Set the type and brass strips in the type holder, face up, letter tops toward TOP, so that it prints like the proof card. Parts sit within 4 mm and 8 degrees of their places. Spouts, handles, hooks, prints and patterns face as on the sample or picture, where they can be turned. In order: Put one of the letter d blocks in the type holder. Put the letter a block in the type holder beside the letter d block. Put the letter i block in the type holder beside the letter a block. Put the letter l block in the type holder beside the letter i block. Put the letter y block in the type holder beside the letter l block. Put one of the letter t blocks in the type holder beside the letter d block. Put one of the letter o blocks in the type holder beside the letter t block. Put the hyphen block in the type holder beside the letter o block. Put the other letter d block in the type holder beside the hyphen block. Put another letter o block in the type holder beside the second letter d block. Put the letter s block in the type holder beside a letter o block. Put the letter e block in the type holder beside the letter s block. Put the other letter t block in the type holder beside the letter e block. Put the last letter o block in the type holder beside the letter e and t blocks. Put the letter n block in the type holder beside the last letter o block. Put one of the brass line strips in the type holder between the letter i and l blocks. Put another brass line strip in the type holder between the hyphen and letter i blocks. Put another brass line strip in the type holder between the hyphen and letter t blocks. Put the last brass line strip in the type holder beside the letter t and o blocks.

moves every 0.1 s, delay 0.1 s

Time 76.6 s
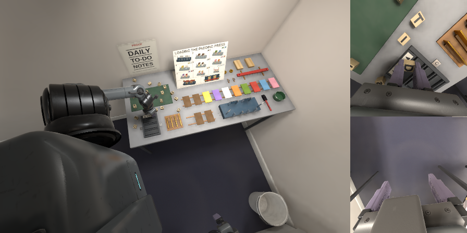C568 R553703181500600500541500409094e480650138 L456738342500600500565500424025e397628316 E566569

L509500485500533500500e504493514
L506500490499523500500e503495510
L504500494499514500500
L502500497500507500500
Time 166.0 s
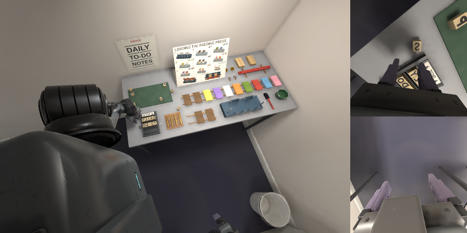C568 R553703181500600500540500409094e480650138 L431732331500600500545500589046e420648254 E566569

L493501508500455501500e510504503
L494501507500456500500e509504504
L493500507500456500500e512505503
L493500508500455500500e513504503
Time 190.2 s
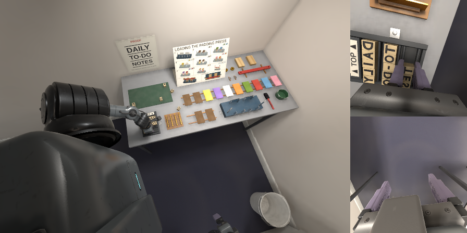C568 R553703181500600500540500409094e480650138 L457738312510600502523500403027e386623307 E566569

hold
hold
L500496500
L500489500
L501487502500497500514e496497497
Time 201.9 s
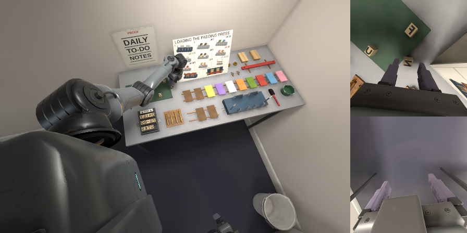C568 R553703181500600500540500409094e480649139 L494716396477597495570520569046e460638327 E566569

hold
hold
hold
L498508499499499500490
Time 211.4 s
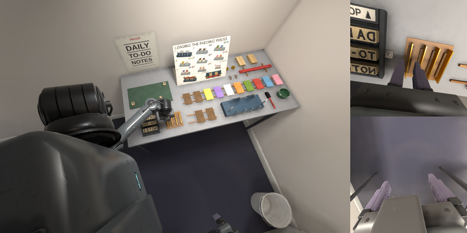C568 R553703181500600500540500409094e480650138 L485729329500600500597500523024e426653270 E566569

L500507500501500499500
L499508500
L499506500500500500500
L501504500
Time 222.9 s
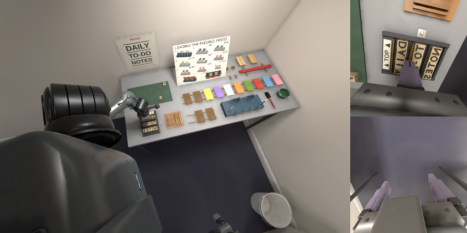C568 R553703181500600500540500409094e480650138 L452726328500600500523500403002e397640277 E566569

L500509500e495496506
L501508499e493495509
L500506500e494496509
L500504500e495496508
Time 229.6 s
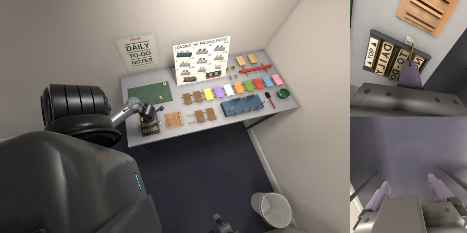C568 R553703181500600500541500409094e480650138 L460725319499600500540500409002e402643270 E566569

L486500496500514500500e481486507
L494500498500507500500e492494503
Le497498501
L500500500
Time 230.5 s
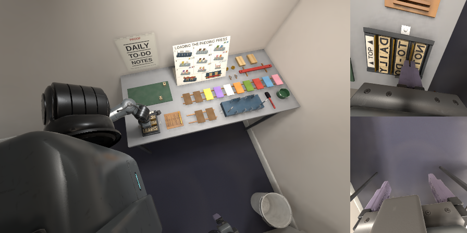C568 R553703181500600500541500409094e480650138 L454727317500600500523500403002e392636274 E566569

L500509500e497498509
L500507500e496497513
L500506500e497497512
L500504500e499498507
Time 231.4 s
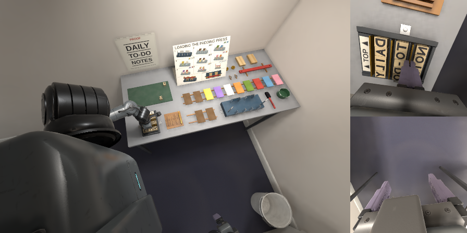C568 R553703181500600500540500409094e480650138 L454731317500600500523500403002e390634280 E566569

hold
hold
hold
hold
L500500500500500500510
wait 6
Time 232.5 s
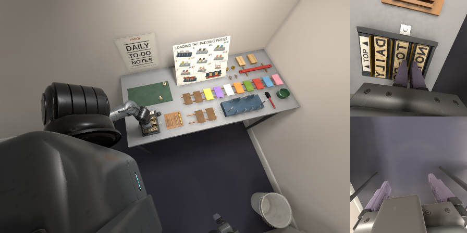C568 R553703181500600500540500409094e480650138 L454731317500600500523500403012e390634280 E566569

L500497500
L500493500500500500512
L503492501500497500500
L509495503500493500500
L519498506500485500500
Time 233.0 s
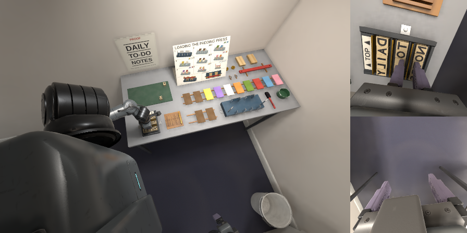C568 R553703181500600500540500409094e480650138 L454729317500600500525500403024e390635279 E566569

L529500509500476500500e536526486
L539500512500468500500e550531482
L546500514500462500500e557530484
L549500516500460501500e557524489
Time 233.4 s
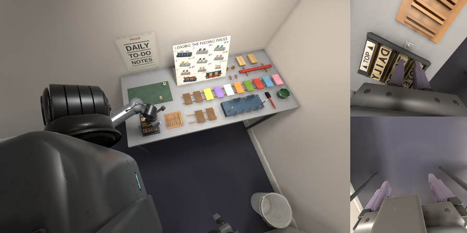C568 R553703181500600500540500409094e480650138 L466729321500600500556500417024e405645274 E566569

L549500516500460501500
L548500515500460500500
L548501516501459500500
L545501515501462500500
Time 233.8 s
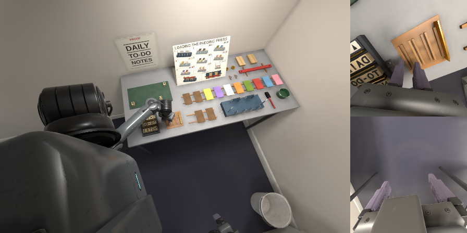C568 R553703181500600500541500409094e480650138 L488729328500600499594500465024e427654271 E566569

L540501514500467500500
L530501510500475500500
L519500506501484500500
L509500503501492500500
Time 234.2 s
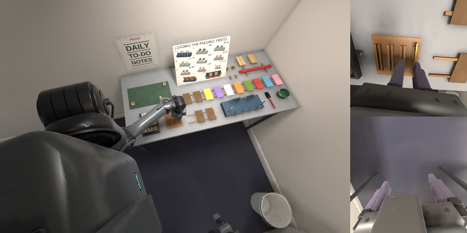C568 R553703181500600500540500409094e480650138 L506730333500600499599500515024e439656278 E566569

L503500501500497500500
hold
hold
L500501500500501500492
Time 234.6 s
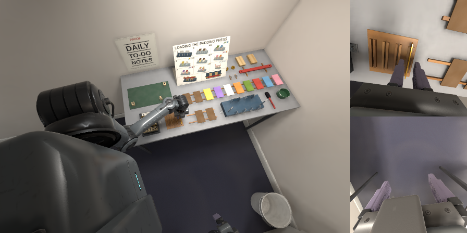C568 R553703181500600500541500409094e480650138 L508730334500600500597500523024e441656279 E566569

L500504499
L500506499501500499500
L499507499
L499507500
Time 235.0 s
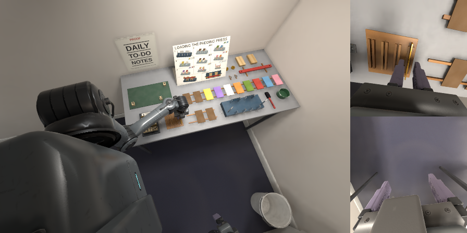C568 R553703181500600500540500409094e480650138 L508731334500600500597500523021e440656280 E566569

L500505500
hold
L500501500
L500501500500500500484
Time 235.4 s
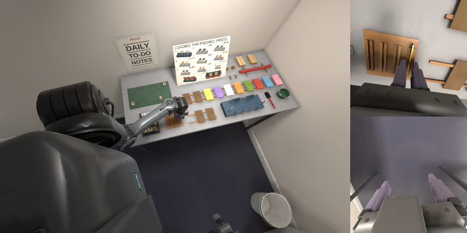C568 R553703181500600500540500409094e480650138 L508733334500600500597499523016e440656281 E566569

hold
hold
hold
hold
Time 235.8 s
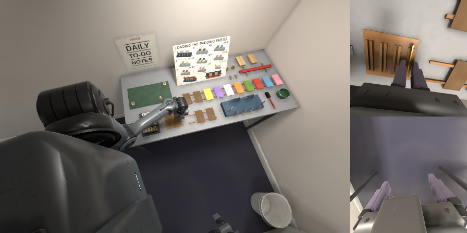C568 R553703181500600500540500409094e480650138 L508733334500600500597499523013e440656281 E566569

hold
hold
hold
L500491500
L499482500500501500500
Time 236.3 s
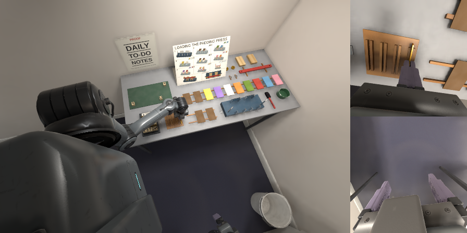C568 R553703181500600500540500409094e480650138 L508733334500600500597500523002e440656281 E566569

L497481498500503500500
L492484496500507501500
L482490490500515501500
L472496485500524500500
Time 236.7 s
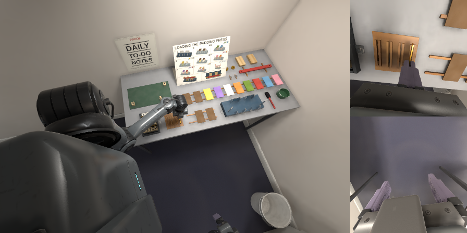C568 R553703181500600500540500409094e480650138 L506725333500600501599500514002e439656277 E566569

L462500479499533500500
L455500475499539500500
L452500474500542500500e465489477
L451501474500543500500e459486485
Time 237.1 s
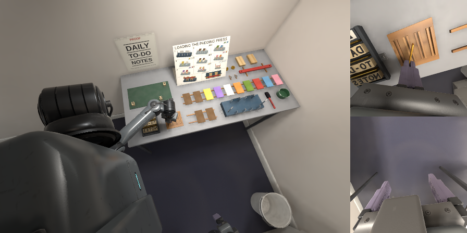C568 R553703181500600500540500409094e480650138 L488725323501600500593500462002e428653268 E566569

L452501475500542501500e449481499
L453501476500541501500e439473514
L457502477499538500500e439467523
L463502479499532500500e448465525
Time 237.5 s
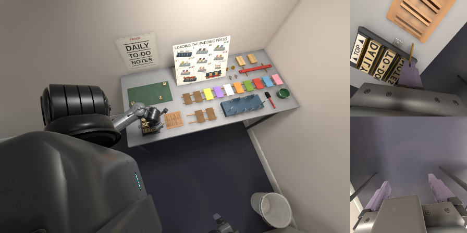C568 R553703181500600500541500409094e480650138 L467725312499600501552501414002e404644267 E566569

L475501485499523500500e464473520
L485501491500514500500e480483512
L493501497500506500500e491492505
L498500499e498497502
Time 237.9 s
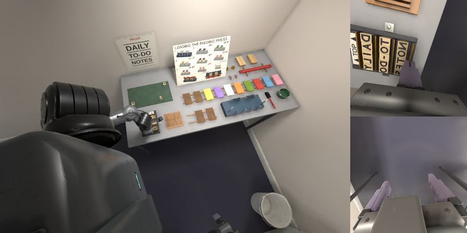C568 R553703181500600500540500409094e480650138 L457725306499600500523500403002e387632276 E566569

hold
hold
L500504501
L499508501
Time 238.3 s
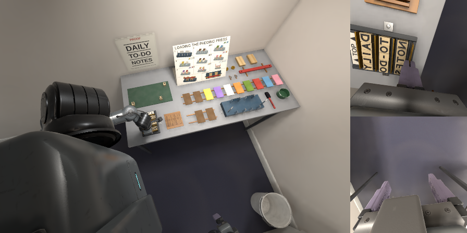C568 R553703181500600500541500409094e480650139 L457726306500600500523500403002e387632277 E566569

L500510501
L500509500
L500507500
L500506500
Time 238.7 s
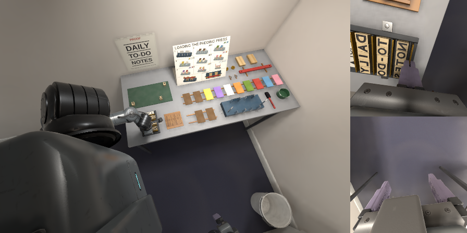C568 R553703181500600500540500409094e480650138 L457730307500600500523500403002e387632279 E566569

L500504500
L500503500
hold
hold
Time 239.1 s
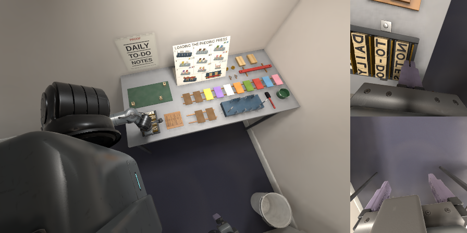C568 R553703181500600500541500409094e480650138 L457732307500600500523500403002e387632280 E566569

hold
L500500500500500500510
hold
hold
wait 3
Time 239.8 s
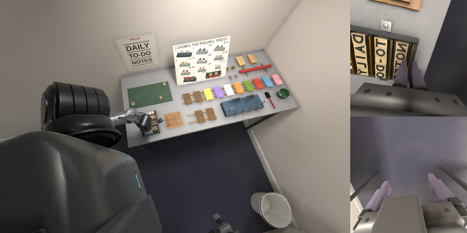C568 R553703181500600500540500409094e480650138 L457732307500600500523500403012e387632280 E566569

hold
L500496500
L500491500500500500538e499500493
L500484498e499500488
L501477494500500500540
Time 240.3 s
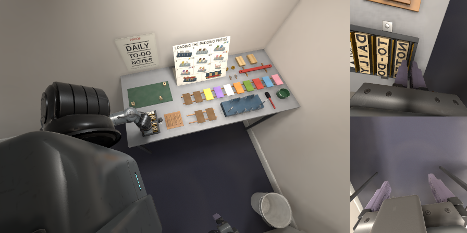C568 R553703181500600500540500409094e480650138 L457729307500600500523500403012e387632279 E566569

L503471489500500500540
L505468484500500500540
L505471482500500500540e508503475
L503477484500500500539
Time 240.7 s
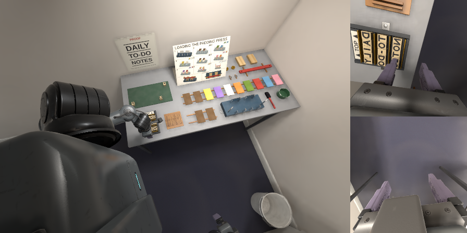C568 R553703181500600500540500409094e480650138 L458716301500600500523500403062e386631272 E566569

L502485489
L501491495
hold
hold
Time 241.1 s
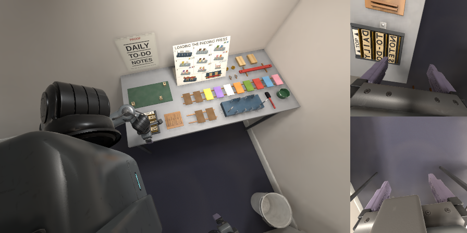C568 R553703181500600500540500409094e480650138 L459709297500600500523500403094e389632264 E566569

hold
hold
hold
hold
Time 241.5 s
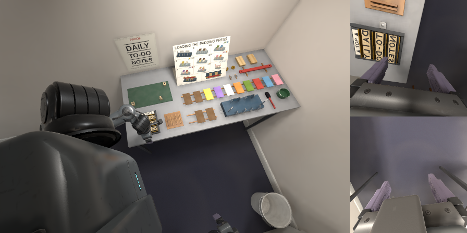C568 R553703181500600500540500409094e480650138 L459710297500600500523500403094e389633264 E566569

hold
hold
hold
hold
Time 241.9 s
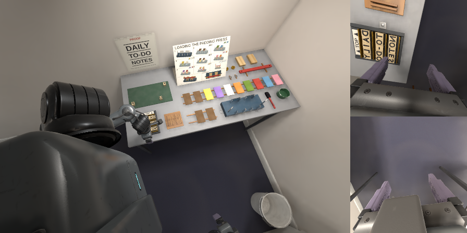C568 R553703181500600500540500409094e480650138 L459710297500600500523500403094e389633264 E566569

done
